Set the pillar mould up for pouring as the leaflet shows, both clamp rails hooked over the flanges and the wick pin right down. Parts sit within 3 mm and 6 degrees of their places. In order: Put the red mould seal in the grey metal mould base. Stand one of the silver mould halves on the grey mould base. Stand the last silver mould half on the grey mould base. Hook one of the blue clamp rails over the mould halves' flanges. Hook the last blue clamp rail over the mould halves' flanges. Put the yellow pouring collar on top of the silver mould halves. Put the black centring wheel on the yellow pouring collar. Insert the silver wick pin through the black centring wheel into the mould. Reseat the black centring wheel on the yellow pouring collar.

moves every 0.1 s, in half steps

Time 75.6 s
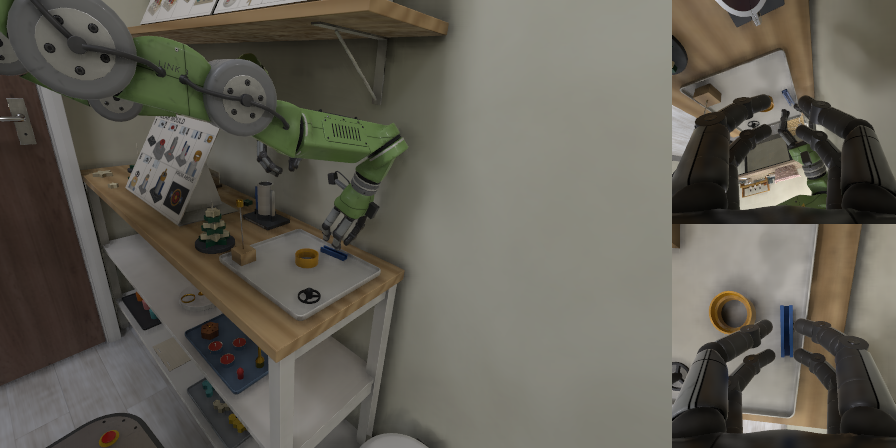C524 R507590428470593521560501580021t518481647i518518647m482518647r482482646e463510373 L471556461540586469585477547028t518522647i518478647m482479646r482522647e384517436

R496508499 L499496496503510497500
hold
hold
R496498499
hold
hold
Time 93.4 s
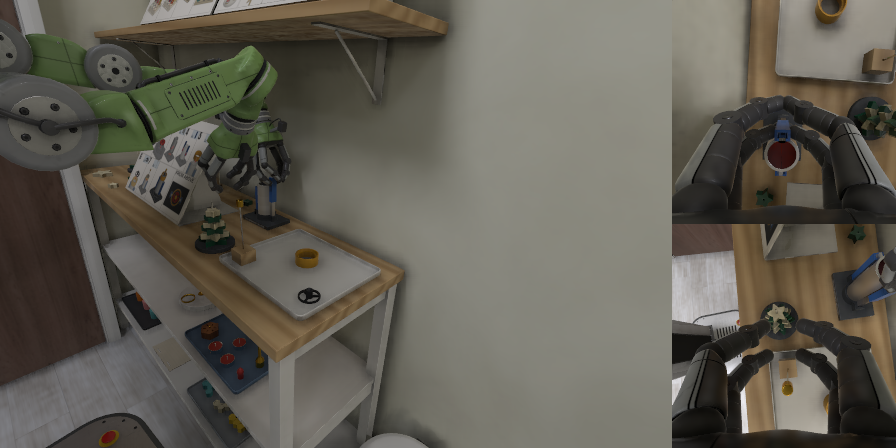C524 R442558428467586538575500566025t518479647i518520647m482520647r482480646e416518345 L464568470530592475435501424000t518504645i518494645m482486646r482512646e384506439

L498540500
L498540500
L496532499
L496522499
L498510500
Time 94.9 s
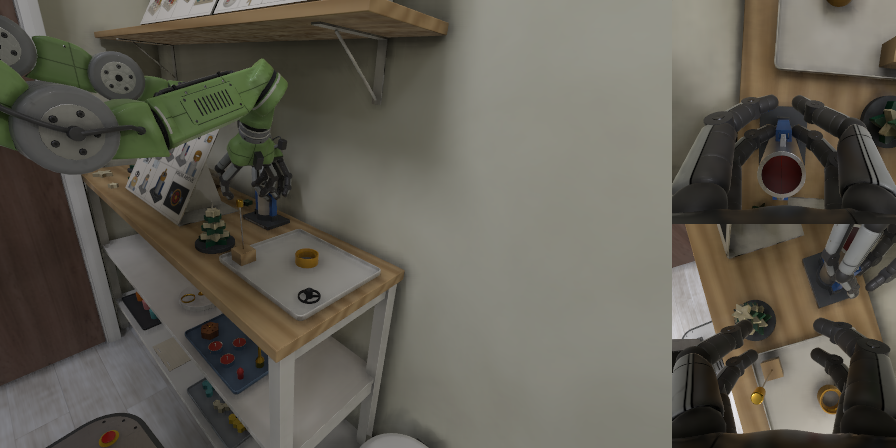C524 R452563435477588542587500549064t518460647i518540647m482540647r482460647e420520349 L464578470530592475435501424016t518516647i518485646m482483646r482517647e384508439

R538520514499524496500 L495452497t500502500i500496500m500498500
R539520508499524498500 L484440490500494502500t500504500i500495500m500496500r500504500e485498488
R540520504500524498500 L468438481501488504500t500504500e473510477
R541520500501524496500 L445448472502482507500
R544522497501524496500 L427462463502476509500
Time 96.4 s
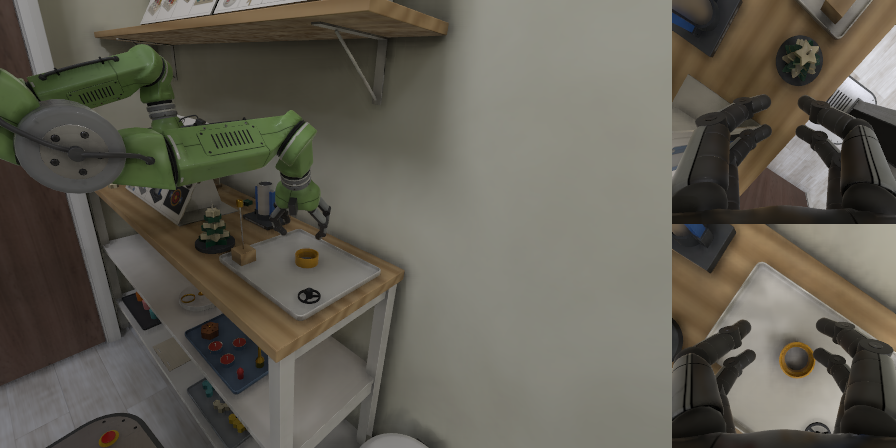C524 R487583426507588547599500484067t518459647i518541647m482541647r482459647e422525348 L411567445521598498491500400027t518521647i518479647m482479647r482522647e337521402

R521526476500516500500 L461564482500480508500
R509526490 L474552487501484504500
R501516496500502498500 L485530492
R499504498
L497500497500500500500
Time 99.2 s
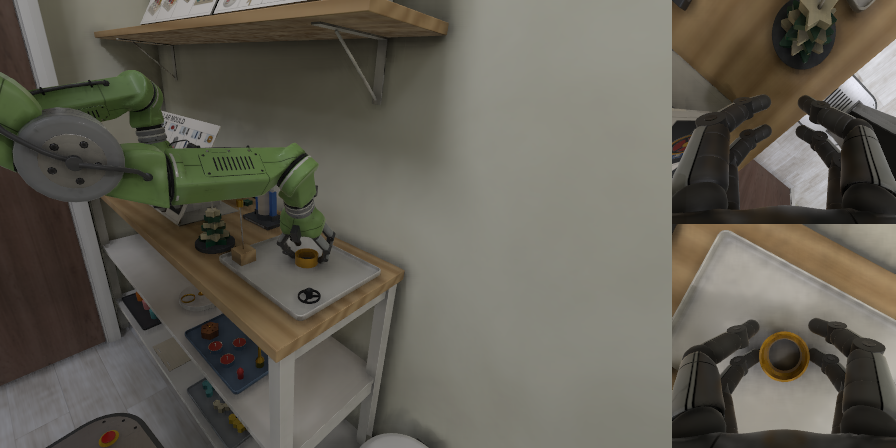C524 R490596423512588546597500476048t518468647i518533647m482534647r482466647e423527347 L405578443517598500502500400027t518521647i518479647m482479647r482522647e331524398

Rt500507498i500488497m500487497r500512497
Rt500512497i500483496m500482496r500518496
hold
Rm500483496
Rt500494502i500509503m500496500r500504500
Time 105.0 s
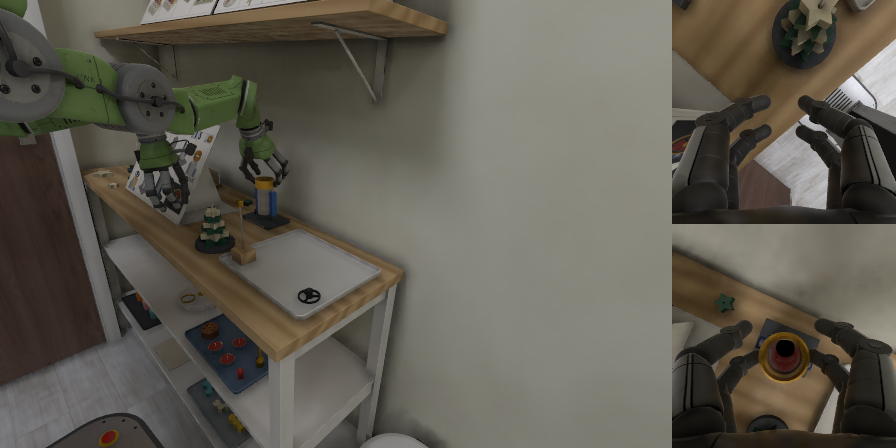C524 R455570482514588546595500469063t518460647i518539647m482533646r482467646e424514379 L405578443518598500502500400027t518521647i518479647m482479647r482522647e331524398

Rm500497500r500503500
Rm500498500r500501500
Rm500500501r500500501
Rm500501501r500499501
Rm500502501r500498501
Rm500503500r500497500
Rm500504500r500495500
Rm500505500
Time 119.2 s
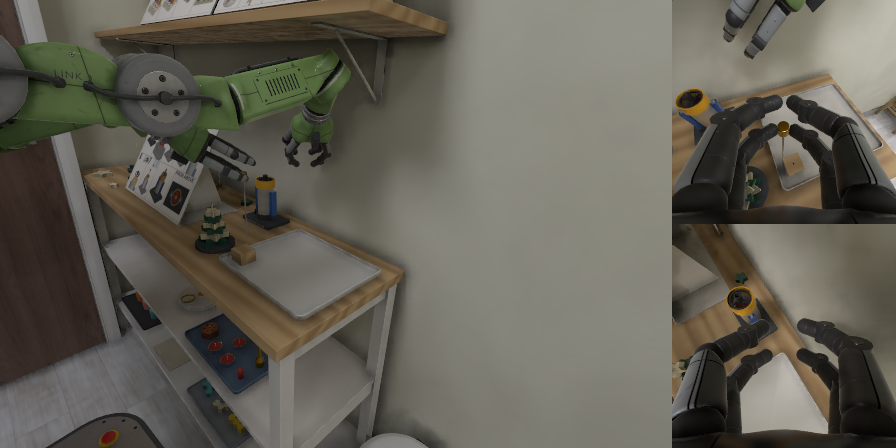C524 R483548458482575564596500527027t518479646i518522647m482522647r482479647e439511365 L453547428578551536542500409003t518509647i518491646m482486649r482513649e329531399

L502454589500496500500m500511495
L501454591500496500500r500489495
L499454591501496502500m500512495
L499454591501494502500m500512494r500488494
L499456591m500513494
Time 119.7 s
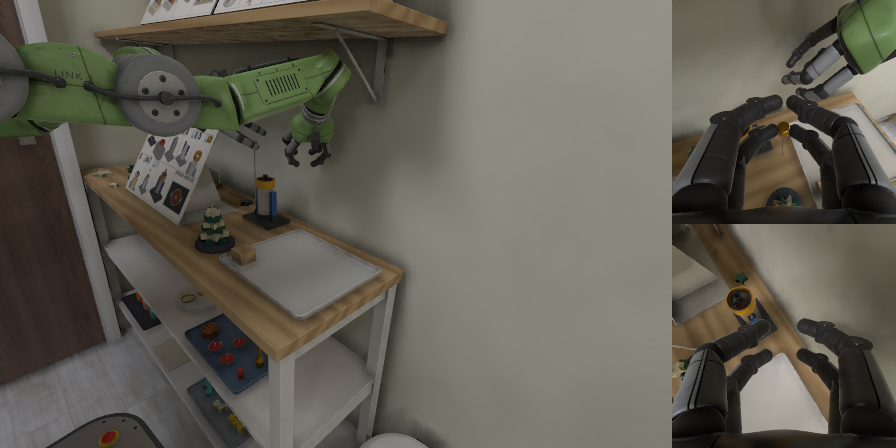C524 R483548458482575564596500527027t518479646i518522647m482522647r482479647e439511365 L454535453577552539545501411003t518509647i518491646m482487648r482513648e338528402

L499456591500496500500m500514494r500487494
L499454591500494500500r500486494
L500458587m500514494
L500472566500496500500m500515494r500485494
L499486543r500484493
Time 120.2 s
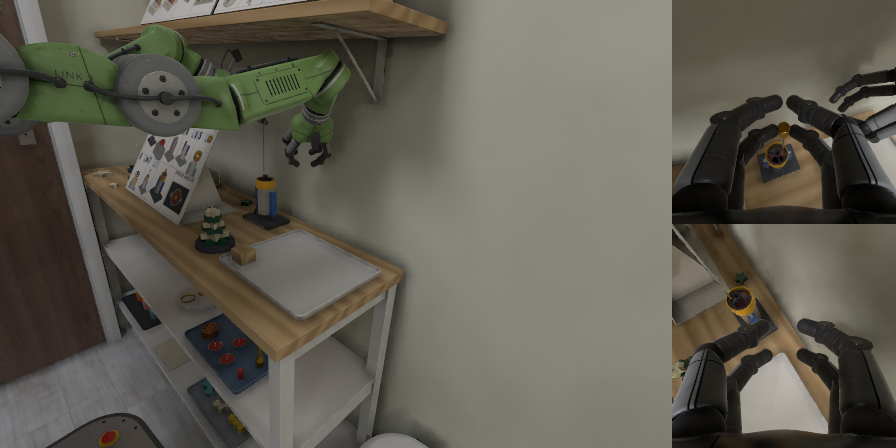C524 R484548458482575564596500527027t518479646i518522647m482522647r482479647e439511365 L455525476575552541548500412003t518509647i518491646m482487647r482513647e350523411

R497498497 L499494520m500516493
L497498505m500517493r500483493
hold
Lm500518493r500482492
hold
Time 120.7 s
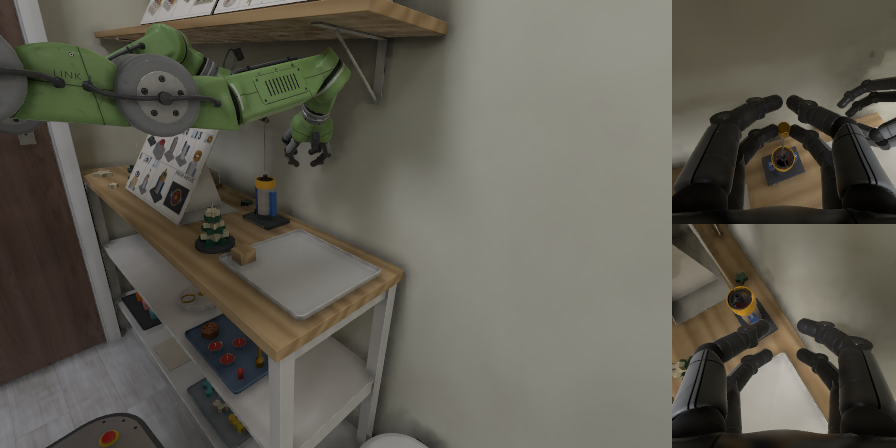C524 R483548458482575564596500527027t518479646i518522647m482522647r482479647e439511365 L455524479575552541548500412003t518509647i518491646m482487647r482513647e351523412

L499500498m500519492r500481492
L497506495
L497510495500500498500m500520491r500480491
L497512495r500479491
L497512497m500521491
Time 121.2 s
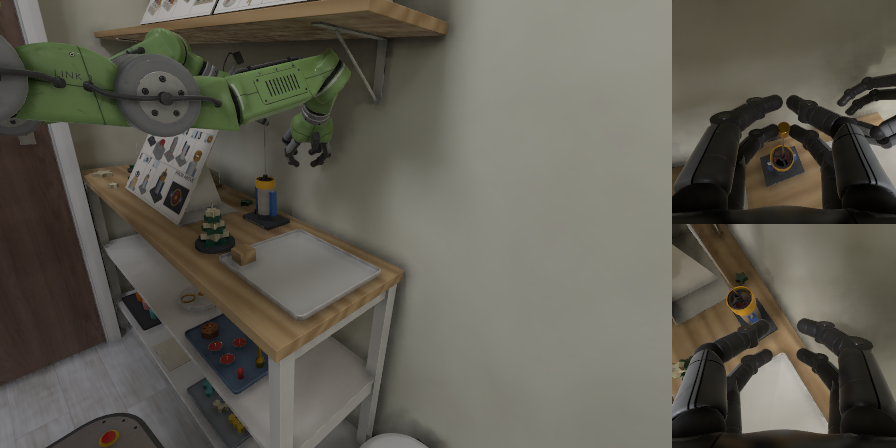C524 R483548458482575564596500527027t518479646i518522647m482522647r482479647e439511365 L455527479575551541548500412003t518509647i518491646m482488647r482513647e350524411

L498518500r500478490
L498520500m500522490
Lr500477490
L499502498
Lm500523489r500476489
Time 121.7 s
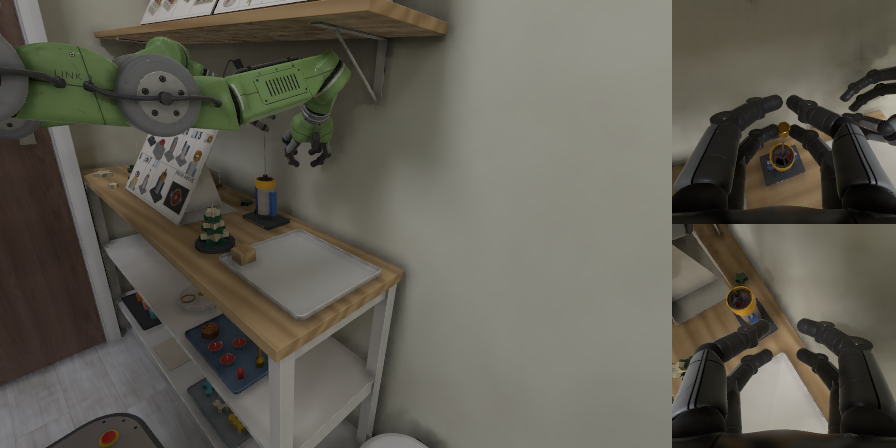C524 R483548458482575564596500527027t518479646i518522647m482522647r482479647e439511365 L455530479575551541548500412003t518509647i518491646m482488647r482512648e349525411

hold
Lm500524489r500476488
Lr500475488
L496506499m500525488
L496520499498500500500r500474487
L496534499
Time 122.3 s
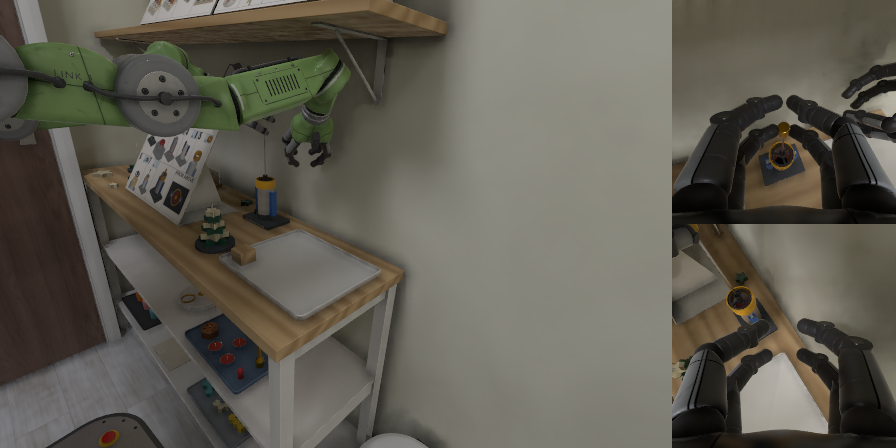C524 R483548458482575564596500527027t518479646i518522647m482522647r482479647e439511365 L455533479575552541548499412003t518509647i518491646m482488647r482512648e349525410

L498544500m500526487
L498548500500500498500r500473486
L498552500m500527487
L496554499m500527486r500472485
L497554497
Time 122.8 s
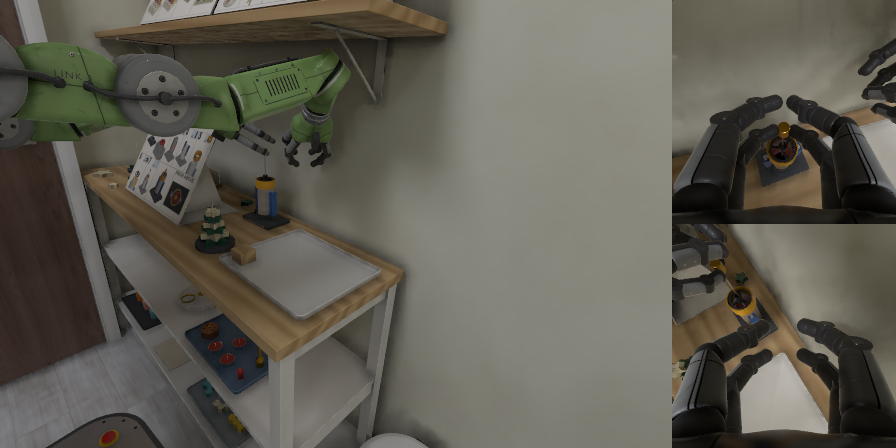C524 R483548458482575564596500527027t518479646i518522647m482522647r482479647e439511365 L455548479576551541548499412003t518509647i518491646m482488647r482512647e346529409

L499548498m500528486
L499536498m500528485r500471484
L498528500m500529485
L498522500r500470484
L498520500m500529484
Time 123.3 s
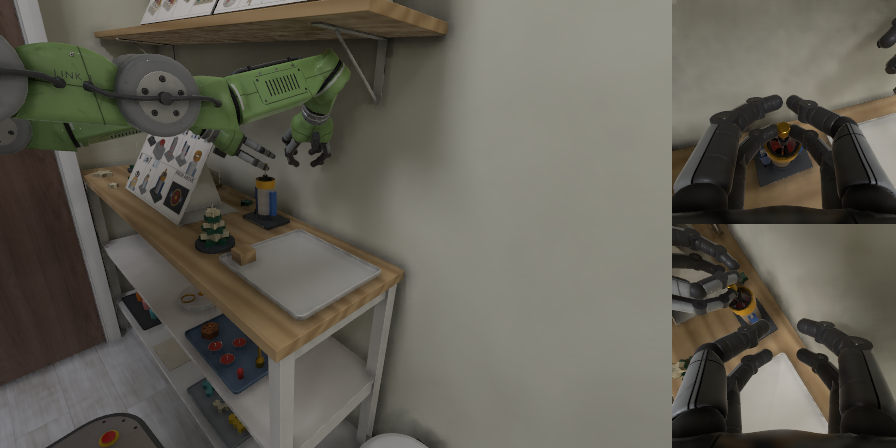C524 R483548458482575564596500527027t518479646i518522647m482522647r482479647e439511365 L455557479576551541548499412003t518509647i518491646m482488647r482512647e345531408

L498522500m500530484r500470483
L498518500r500469483
L498508500m500531483
Lr500469482
Lr500468482
Lm500532482
Lt500505500i500495500m500527484r500473483
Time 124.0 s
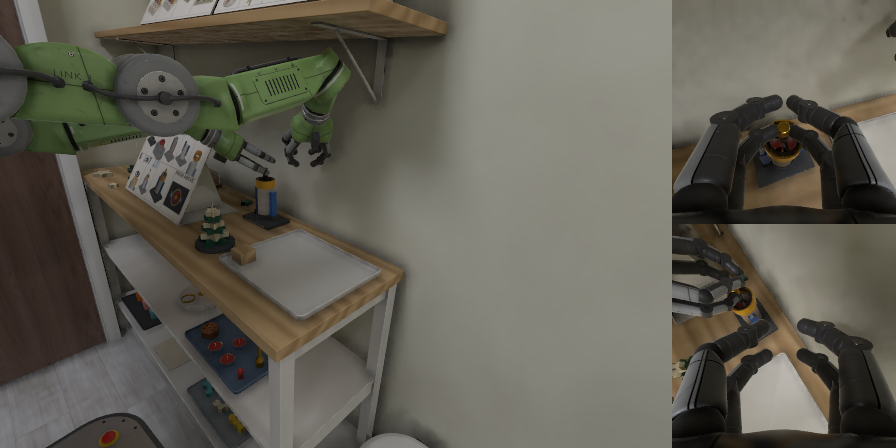C524 R483548458482575564596500527027t518479646i518522647m482522647r482479647e439511365 L455560479576551541548499412003t518509647i518491646m482488647r482512647e345532408

Lt500510500i500490500m500521485r500479485
Lm500520485r500480485
Lm500518486r500481486
Lm500517489r500482489
Lm500516491r500483490
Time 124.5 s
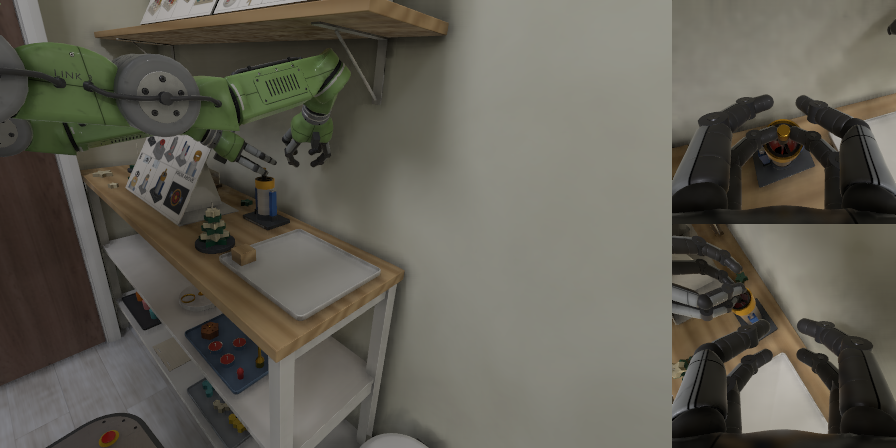C524 R483548458482575564596500527027t518479646i518522647m482522647r482479647e439511365 L455560479576551541548499412023t518519647i518481646m482488643r482512643e345532408

L496486499m500515493r500485492
L496464499m500514494r500486493
L484448492t500505500i500494500m500507496r500492496
L460444477t500511500i500489500m500499499r500500498
L446452470m500496500r500504499
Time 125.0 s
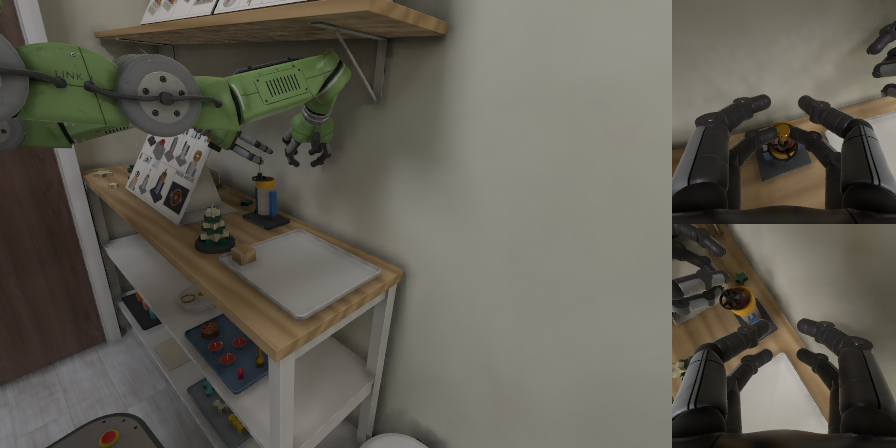C524 R484548458482575564596501527027t518479646i518522647m482522647r482479647e439511365 L451551477576551541548499412032t518524647i518476647m482486642r482513642e342531406

L450460471m500493501r500507500
L466474481m500491502r500509502
L485490492m500488503r500512504
Lm500489503r500511504
L500500500r500508503
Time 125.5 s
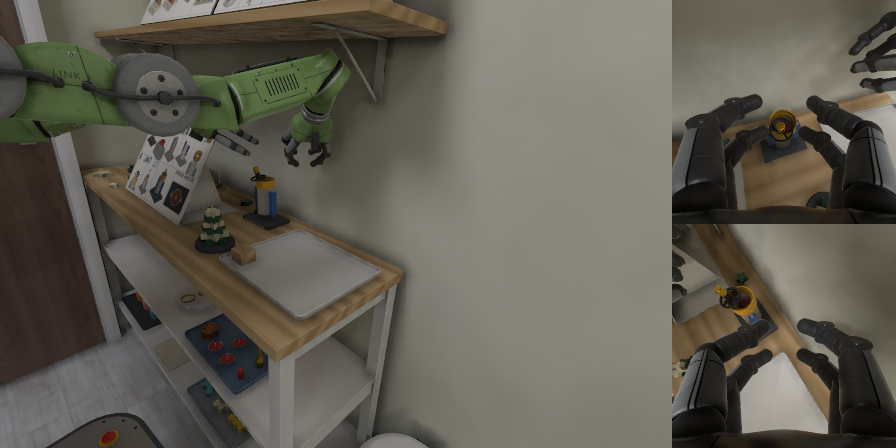C524 R483548458482575564596500527027t518479646i518522647m482522647r482479647e439511365 L444546473576551541548499412045t518530647i518470647m482474645r482526645e336529401

hold
Lm500498501
L500504500498498500500t500494500i500505500m500504501r500495500
L506516508496494501500r500495500
L513526514494492500500t500494500i500505500m500505500r500495500
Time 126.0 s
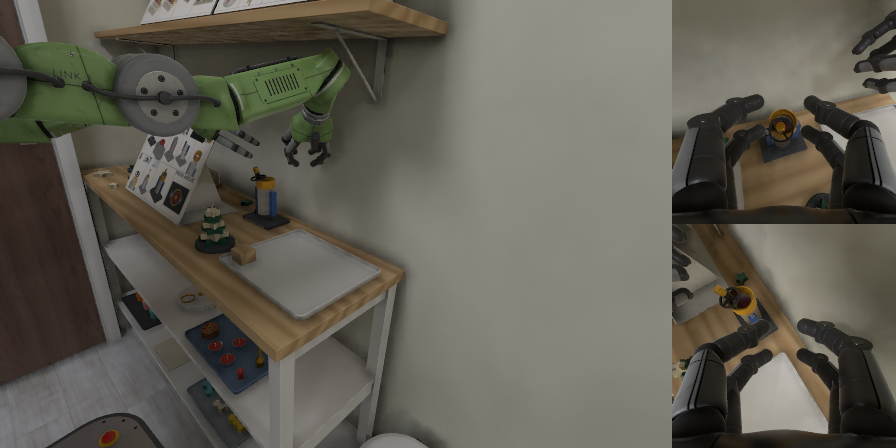C524 R483548458482575564596500527027t518479646i518522647m482522647r482479647e439511365 L445547474575552542550498413038t518526647i518473647m482473647r482526646e337530402

L515528514494492500500t500495500i500505500m500506500r500495500
L514526512494492500500t500499500i500502500m500502500r500499500
L510526511496492501500t500495499i500506499m500507499r500494499
L508526508496494499500t500499500i500502500m500502500r500498500
L507524504498498500500t500496499i500505499m500505499r500495499
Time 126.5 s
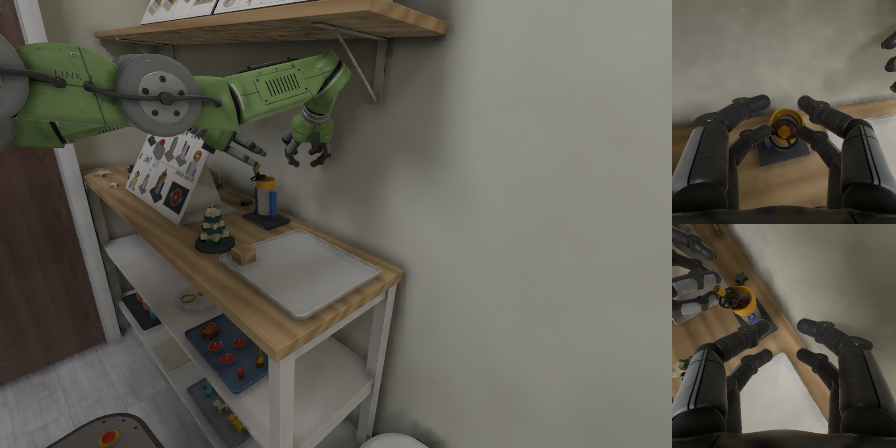C524 R483548458482575564596500527027t518479646i518522647m482522647r482479647e439511365 L449555477572554544556493417026t518520646i518479646m482479646r482521646e341530405

L504524501t500501500i500500501m500499500r500500501
L504524499m500499500
L504522499m500499500
L502514500
L500506500
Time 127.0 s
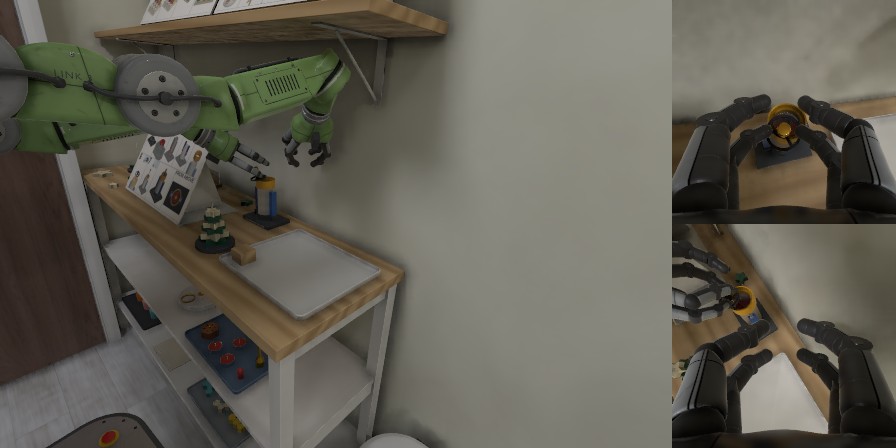C524 R483548458482575564596500527027t518479646i518522647m482522647r482479647e439511365 L450562478571555544556493417027t518521646i518479647m482479646r482521647e342532406

L498500500
hold
Lt500498500i500504499m500502500r500496499
Lt500492500i500506499m500508500r500494499
Lt500490500m500510500
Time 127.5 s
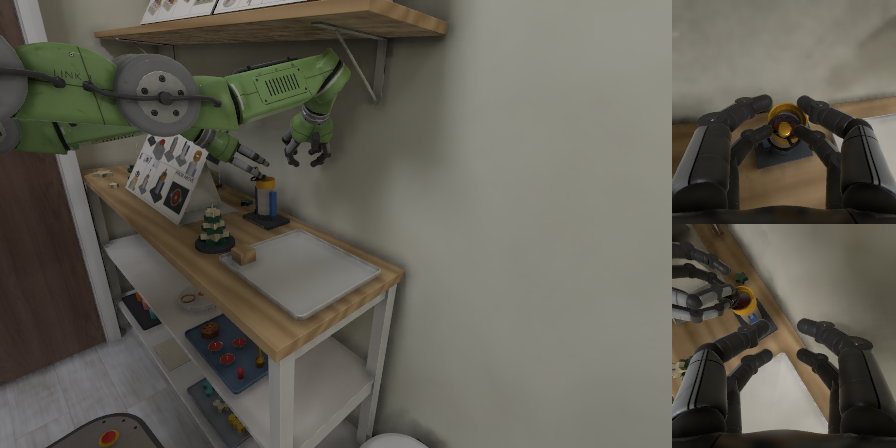C524 R483548458482575564596500527027t518479646i518522647m482522647r482479647e439511365 L450562478571555544556493417022t518519646i518481647m482481646r482518646e342532406

Lt500495500i500505500m500504500r500495500
Lt500496500i500504500m500504500r500496500
Li500504500r500496500
Li500501499m500503499r500498499
Lt500496498i500506498m500508497r500493497
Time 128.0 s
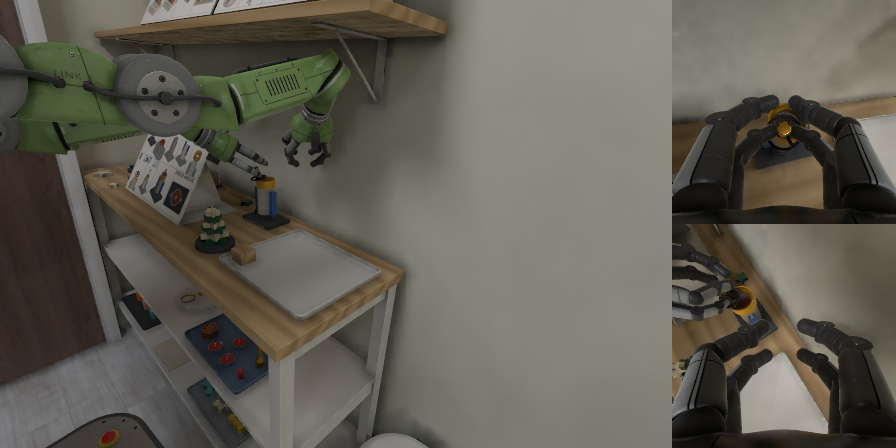C524 R483548458482575564596500527027t518479646i518522647m482522647r482479647e439511365 L450562478571555544556493417008t518511646i518487646m482487647r482514647e342532406

Lt500493496i500511495m500514494r500488494
Lt500491495i500513494m500516492r500485493
Lm500516493
Lt500495498i500507497m500515493
hold
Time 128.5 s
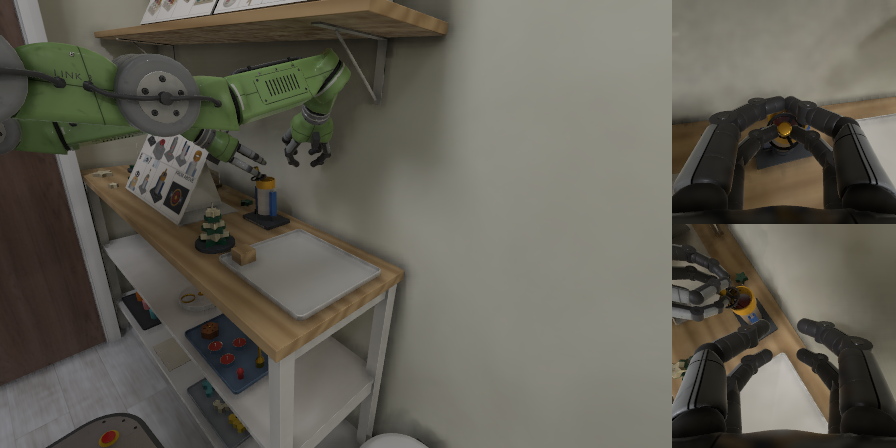C524 R483548458482575564596500527027t518479646i518522647m482522647r482479647e439511365 L450562478571555544556493417000t518506644i518494643m482489646r482513645e342532406

L497492497
L495486497
L494484499
L496484499
L504490501499508506500
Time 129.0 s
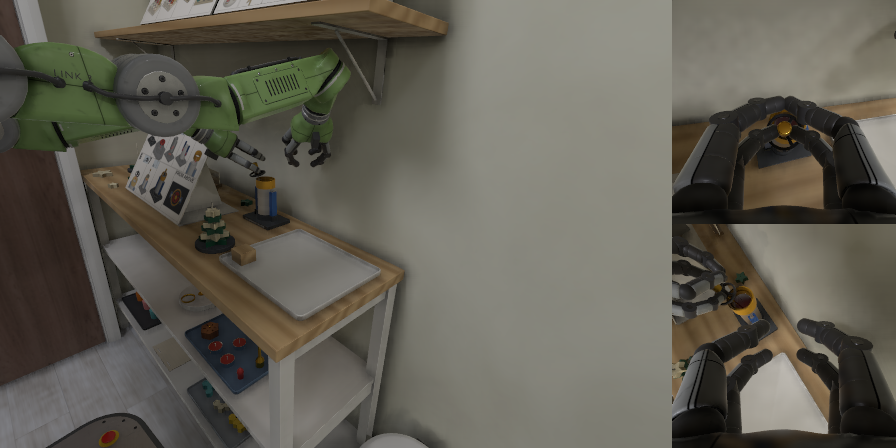C524 R483548458482575564596500527027t518479646i518522647m482522647r482479647e439511365 L450559478571555543555494417000t518506644i518494643m482489646r482513645e342531405

L512494503499516512500
L515496504498520516500
L515496504496520515500
L515496504496520515500
L515496504498520516500
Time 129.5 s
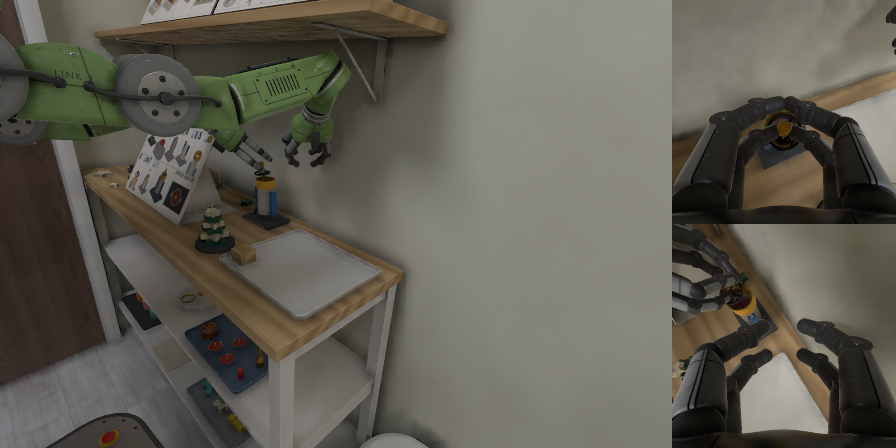C524 R483548458482575564596500527027t518479646i518522647m482522647r482479647e439511365 L454559479569566529540499408000t518506644i518494643m482489646r482513645e350528412

L513496505498520516500
L513496505497518514500
L508496502498512508500
hold
hold
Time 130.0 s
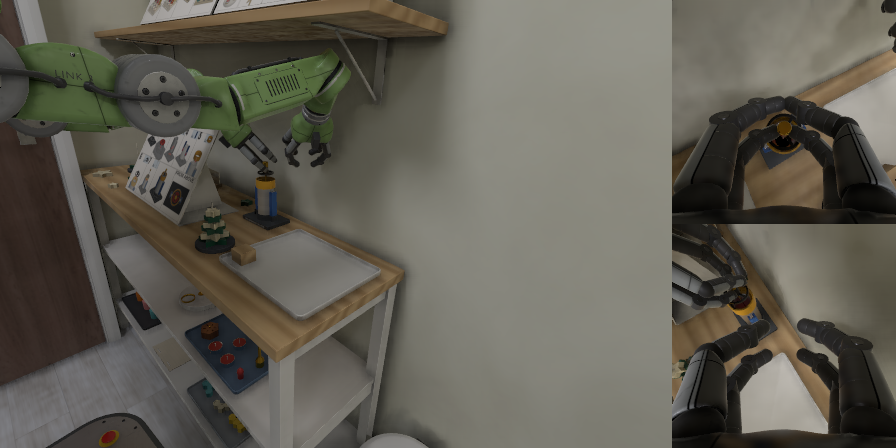C524 R483548458482575564596500527027t518479646i518522647m482522647r482479647e439511365 L457559479566572521529500404000t518506644i518494643m482489646r482513645e356524418

hold
hold
hold
hold
L500504500
L498510500
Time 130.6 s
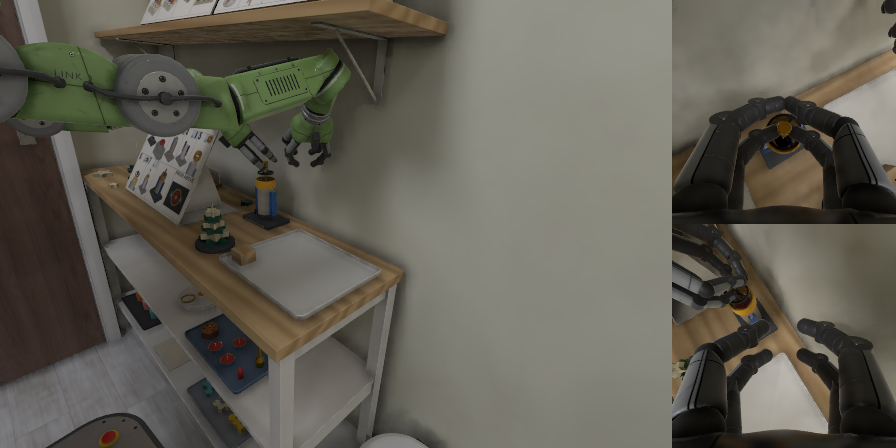C524 R483548458482575564596500527027t518479646i518522647m482522647r482479647e439511365 L457559479566572521529500404000t518506644i518494643m482489646r482513645e356525418

L498510500
L498510500
L499510498
L497510497
L497510497
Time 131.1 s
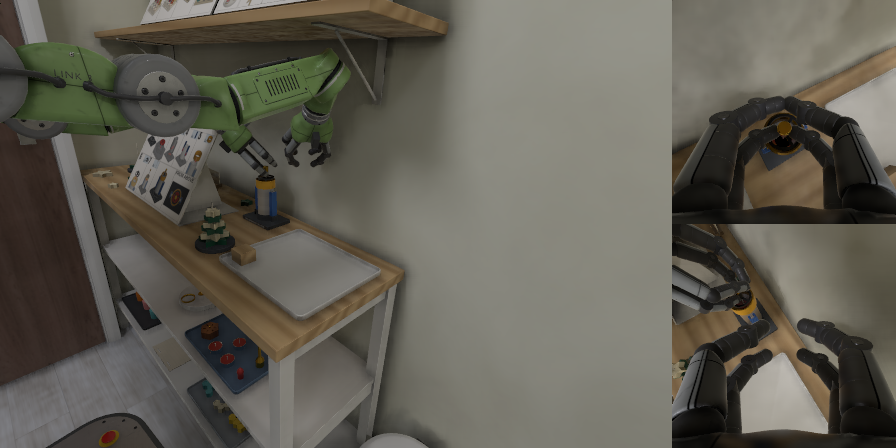C524 R483548458482575564596500527027t518479646i518522647m482522647r482479647e439511365 L457562479566572521529500404000t518506644i518494643m482489646r482513645e356525418

L498510500
L498510500
L498508500
hold
hold
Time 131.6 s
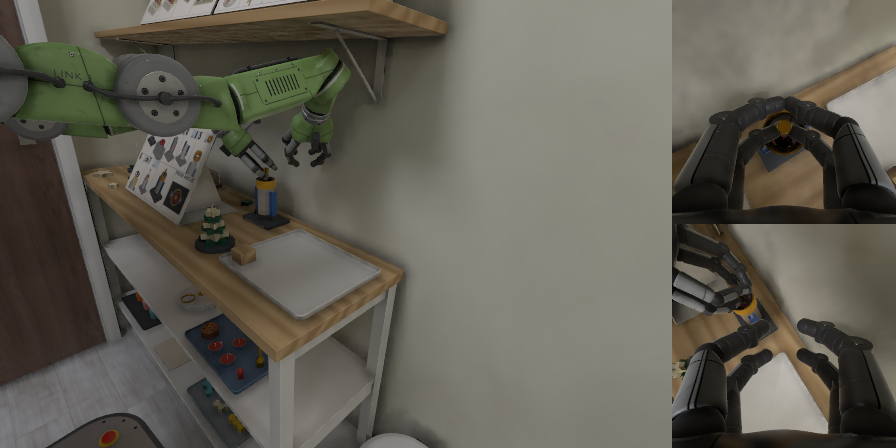C524 R483548458482575564596500527027t518479646i518522647m482522647r482479647e439511365 L457564480567572521529500404000t518506644i518494643m482489645r482513645e356526418

hold
Lt500496498m500514494r500486494
Lt500500499i500502499m500509496r500490496
Lt500507502i500494502m500500499r500499500
L499500498t500512503i500488503m500493501r500505501
Li500488503m500492501r500506501
Lm500492501r500506501
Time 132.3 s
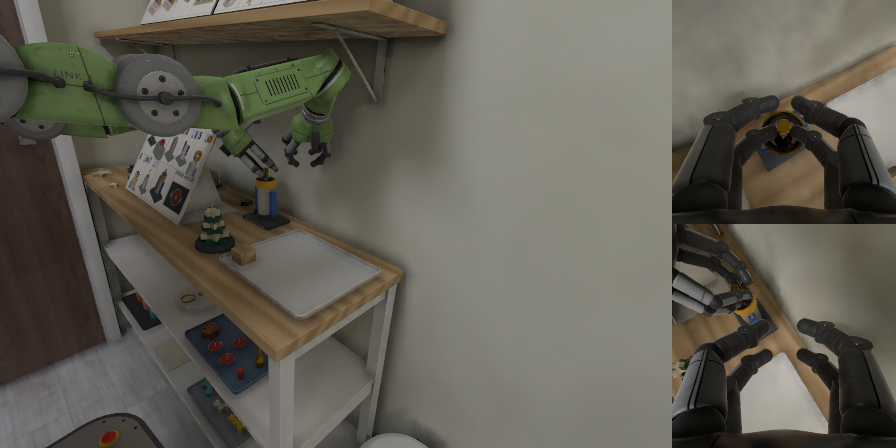C524 R483548458482575564596500527027t518479646i518522647m482522647r482479647e439511365 L457564479566572521529500404015t518516646i518485646m482485646r482516646e356526418

Li500496501r500503500
Lt500501500m500494502
Lr500501500
hold
hold
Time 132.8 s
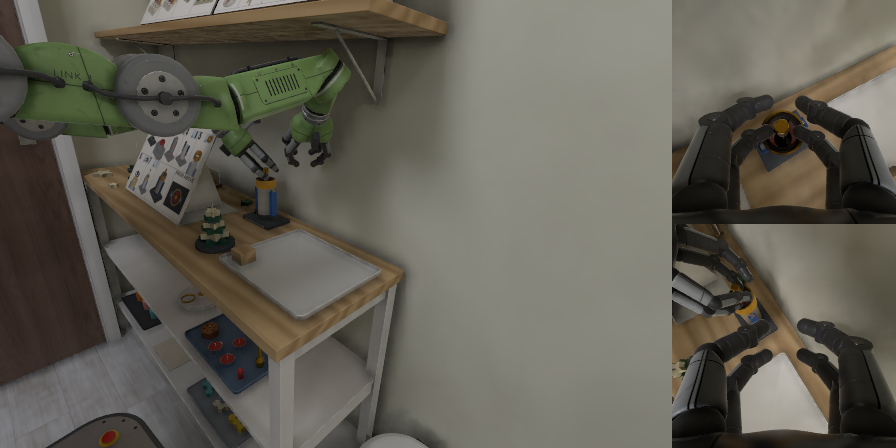C524 R483548458482575564596500527027t518479646i518522647m482522647r482479647e439511365 L457564479566572521529500404021t518519647i518482646m482480647r482519646e356526418

hold
L498494501t500503500i500496500m500494501r500503500
L498486501
L498470500t500506500i500494500m500492500r500506500
L499460498500500500500t500503500i500498500m500499499r500503500
L497456495t500507500i500493500m500496499r500507500
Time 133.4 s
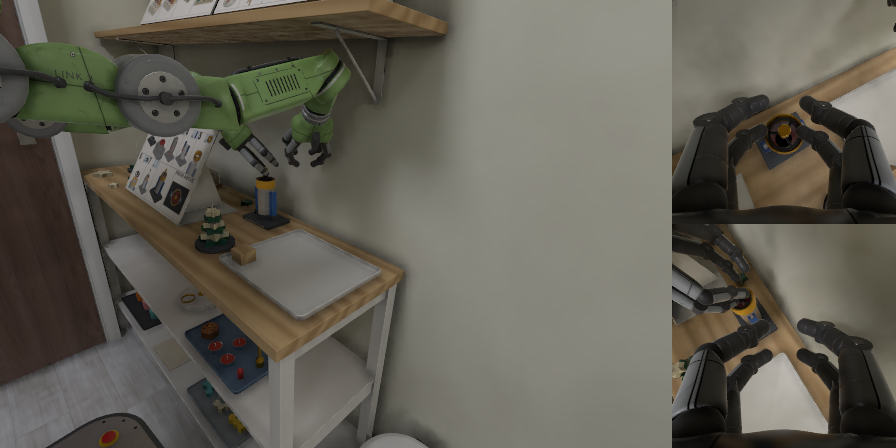C524 R483548458482575564596500527027t518479646i518522647m482522647r482479647e439511365 L457559480566572521530500404031t518524647i518477646m482473647r482523646e356524418

L490458491t500507500i500493500m500496499r500507500
L471468476m500496500
L452476461
L444478453
L443476450
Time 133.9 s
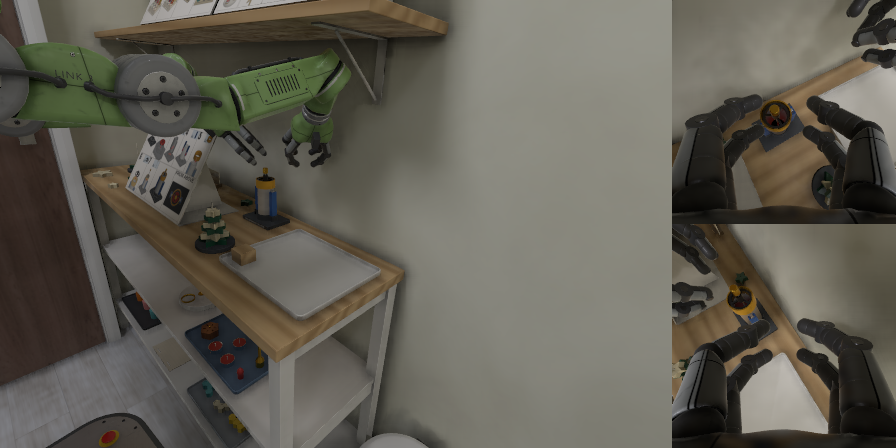C524 R483548458482575564596501527027t518479646i518522647m482522647r482479647e439511365 L448551472566572521530501404045t518531647i518470647m482470647r482530646e348524411

L445478451
L446480453
L454484461
L466488471
L481494485
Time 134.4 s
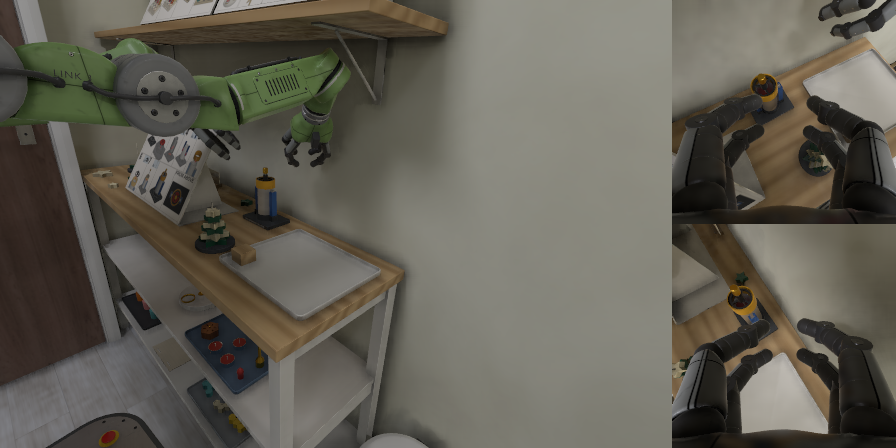C524 R483548458482575564596500527027t518479646i518522647m482522647r482479647e439511365 L435546461566572521530500404045t518531647i518470647m482470647r482530646e336523402

hold
hold
hold
L499498498
hold
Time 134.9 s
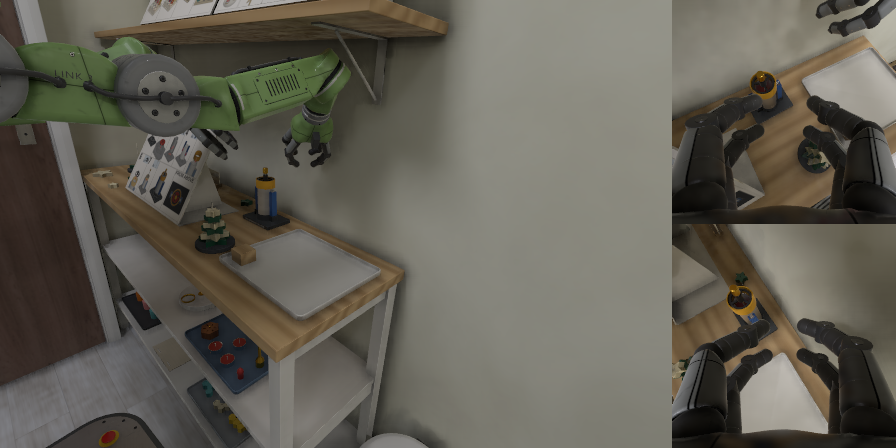C524 R483548458482575564596500527027t518479646i518522647m482522647r482479647e439511365 L434546461566572521529500404045t518531647i518470647m482470647r482530646e336523401

hold
hold
hold
hold
hold
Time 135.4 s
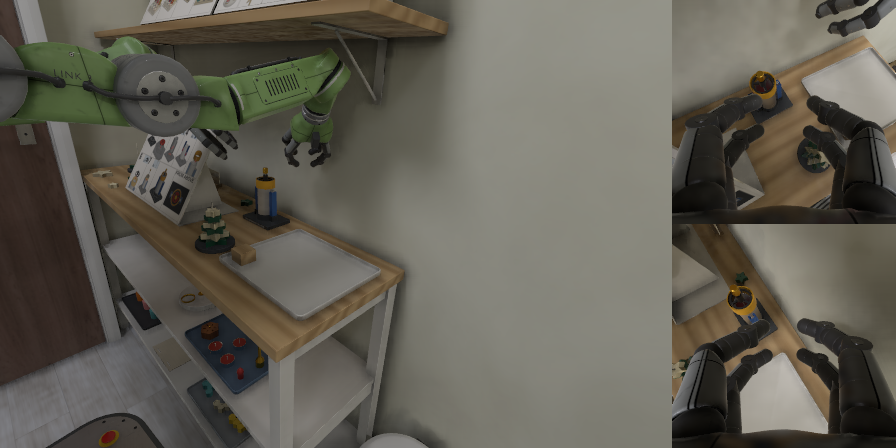C524 R483548458482575564596500527027t518479646i518522647m482522647r482479647e439511365 L434546461566572521529500404045t518531647i518470647m482470647r482530646e336523401

done
